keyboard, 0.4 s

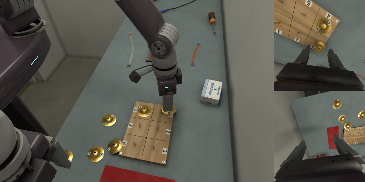R -182 347 102, 0 100 0, 24 0 97, 94. L 53 493 417, 5 100 0, -5 1 100, 60. Camera 555, -6 73 68, 100 9 0

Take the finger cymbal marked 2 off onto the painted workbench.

L> d6 f19 w1 q2 j3
